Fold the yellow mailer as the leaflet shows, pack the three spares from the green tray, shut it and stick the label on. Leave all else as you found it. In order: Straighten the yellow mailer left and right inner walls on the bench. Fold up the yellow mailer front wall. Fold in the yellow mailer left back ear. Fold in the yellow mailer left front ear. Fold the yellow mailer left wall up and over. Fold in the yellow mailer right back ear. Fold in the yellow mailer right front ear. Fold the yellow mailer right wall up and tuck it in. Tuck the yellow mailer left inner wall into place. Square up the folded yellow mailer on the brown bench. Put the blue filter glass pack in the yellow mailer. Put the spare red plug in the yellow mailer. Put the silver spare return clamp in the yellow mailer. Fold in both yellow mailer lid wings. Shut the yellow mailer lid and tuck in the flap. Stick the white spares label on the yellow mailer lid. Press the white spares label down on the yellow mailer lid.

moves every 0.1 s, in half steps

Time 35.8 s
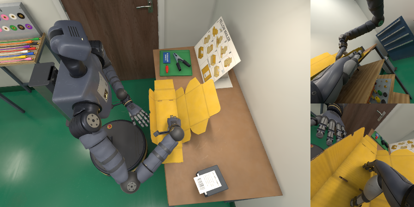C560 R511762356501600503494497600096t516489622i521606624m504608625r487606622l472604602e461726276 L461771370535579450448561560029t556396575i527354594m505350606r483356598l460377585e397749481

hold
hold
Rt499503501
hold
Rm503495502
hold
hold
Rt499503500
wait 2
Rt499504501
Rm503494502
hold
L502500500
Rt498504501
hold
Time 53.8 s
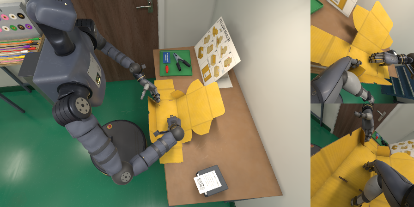C560 R511762356501600502494498600096t515491623i521606624m504607625r487606622l472604602e456703282 L481744399499526403412454489096t515512623i521395624m504393625r488393621l472397603e397710491

Rt500502500
Lr499500501
hold
Rt501502501
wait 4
Rt501501500
Lr500501500
Rm502497501
hold
hold
hold
Lr499501501
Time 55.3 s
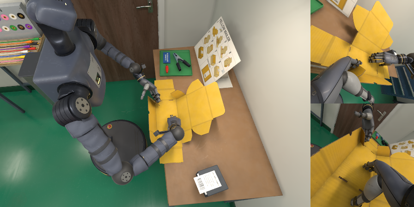C560 R512762356501600502494498600096t516490623i521606624m504606625r487606622l472604602e456703282 L481744399499526403412454489096t515512623i521395624m504393625r488393621l472397603e397710491

Rm501497502
hold
hold
L508494524496484508500
Rt500502500 L513488554494470516500
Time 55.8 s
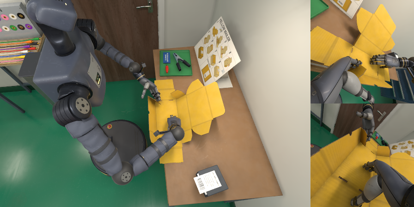C560 R512762356501600502494498600096t516490623i521606624m504606625r487606622l472604602e456703282 L482743403505524403415450483096t515512623i521395624m504393625r487394622l472397603e395710491

L499490576496474514500
L485496586498482506500r500500499
Rm502497502 L481500582496478504500i500499500r501499499
L481504566494470506500
L481508542492460510500
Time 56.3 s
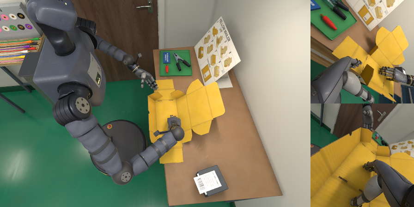C560 R512762356501600503494497600096t516491622i521606624m504606625r487606622l472604602e456703282 L479742423527522406425443465096t515512623i521394624m504393625r488393621l472397603e381700496

L480512528490450516500
L482514522490444520500
L484514520490442520500
L484518518490444518500
L486524516490448518500e458508359
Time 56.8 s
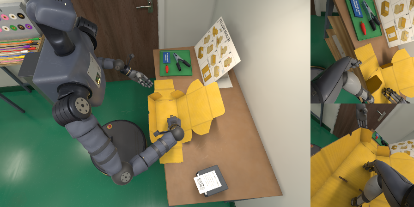C560 R511762356501600503494497600096t515491622i521606624m504607626r487606622l472604602e456703282 L475746430566522428461429442096t515512623i521394624m504393625r488393621l472397603e355708458

Rm501497501 L494540510492462514500e485504420
L502558506496476508500e504506476
L512564504e518514512
L520558502e528518530
L534536501e538524523
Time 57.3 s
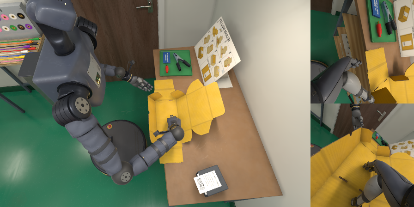C560 R511762356501600502494498600096t515491622i521606624m504607625r487606622l472604602e456703282 L478760432575524438473425439096t515512623i521394624m504393625r488393621l472397603e357711452

Rt501501500 L544510501
L534478499502506500500
L518452498504514498500
L510440498506526494500
L512436494506536488500i503503501
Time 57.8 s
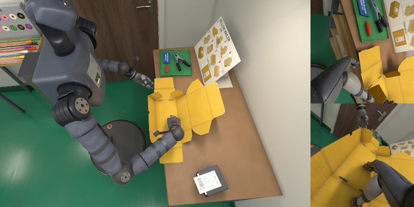C560 R511762356501600502494498600096t515491622i521606624m503607625r487606622l472604602e456703282 L483751431567524430463428441096t515512623i519392623m504393625r488393621l472397603e363713462

L520442486508548482500i503504502
Rm502496501 L518456480510554478500i502502501
L518466478512556474500i502502501
Rt501501501 L516474476514552474500
L517478466514546476500
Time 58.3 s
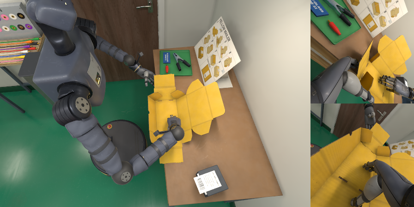C560 R511762356501600502494498600096t516490622i521606624m504606625r487606622l472604602e456703282 L486741424532522408426446461096t515512623i522394624m504393625r488393621l472397603e382701496

Rm502497502 L519482452512540478500
L521488440512532484500
L523496434514526492500i500501500
L525504432516520500500
Rt501502500 L525512434518516506500
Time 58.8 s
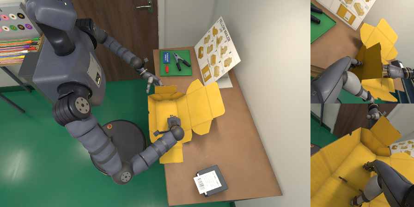C560 R512762356501600502494498600096t516491623i521606624m504606625r487606622l472604602e456703282 L490740408510532406413457476096t515512623i522399626m504393625r488393621l472397603e401703499

L525520434524510510500i500497499
L523524438528506510500i499495498e549550441
L515518458518504508500i499494498e535530461
Rt500502501m501498502 L506508486504502504500m501497501e510506492
L488494528482498496500m502495501e471474534
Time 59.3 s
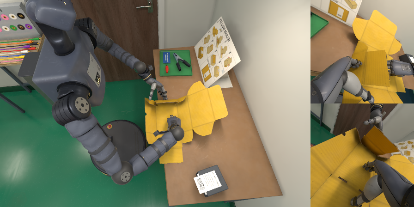C560 R511762356501600503494497600096t516491623i521606624m504605625r487606622l472604602e456703282 L493743400506546411414457472096t515512623i521395624m503396625r488393621l472397603e410712489

L475482566464494489500m501495501e445438573
L469476592470490482500m501497501
Rt500501500m501499501 L470476602484490478500
L474478600498494472500m500501500
L482482594508496470500m499502499
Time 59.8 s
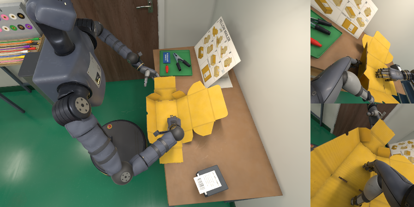C560 R511762356501600503494498600096t516492623i521606624m504606626r487606622l472604602e456703282 L486736424519529406408471472096t515512623i521394624m505392626r488393621l472397603e395693506

Rm502499501 L491490558508498480500
Rt500501500 L498498520
hold
hold
Rt499500500
hold
hold
Rm501500501
Rt499501500
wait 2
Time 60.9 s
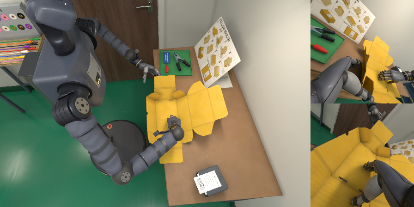C560 R511762356501600502494498600096t516492623i521606624m504606625r487606622l472604602e456703282 L485735429521530407407477471096t515512623i521394624m504394625r488393621l472397603e392688509

hold
Rm502500500
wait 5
Rm502500502
hold
hold
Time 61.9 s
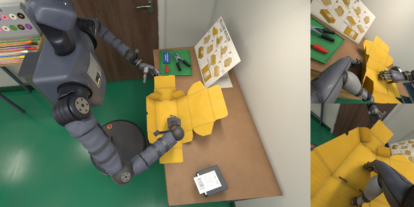C560 R511762356501600502494498600096t516492623i521606624m504606625r487606622l472604602e456703282 L485735429521530407407477471096t515512623i521394624m504394625r488393621l472397603e392688509

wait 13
Rt499501500m501501501
hold
hold
hold
hold
L507472542506502482500
L509444580511504462500
L509440572513510452500
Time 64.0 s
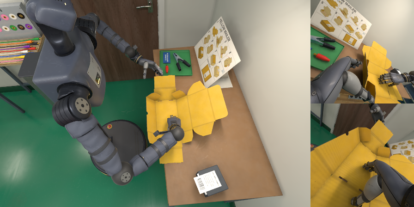C560 R511762356501600502494498600096t516492622i521606624m504607625r487606622l472604602e456703282 L486729438524531408404491472096t515512623i521394624m504394625r488393621l472397603e391680513

L513452540511516448500
L516464508511520448500
L516472486511524448500
L516476476509528448500
L516476476509530450500
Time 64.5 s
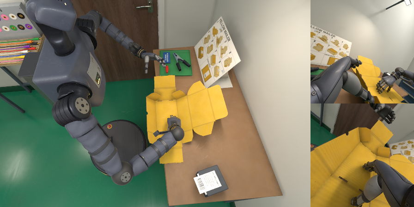C560 R511762356501600502494498600096t515492622i521606624m504607625r487606622l472604602e456703282 L489719440521529407409541493096t515512623i521394624m504394625r488393621l472397603e396680514

L516476476511530452500
L518476476511532452500
Rm502500500 L518476476511532452500
L516476474513532456500
L514478472517528464500
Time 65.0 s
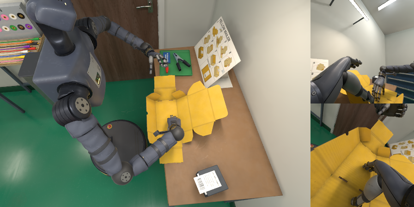C560 R511762356501600502494498600096t516492622i521606624m504607625r487606622l472604602e456703282 L492713433507534406438575523096t515512623i521394624m504394625r488393621l472397603e409687511

Rm502500501 L512482470520522470500
L505488466522516476500
L503492464524510484500
L499496460526502492500
L497502456528496498500
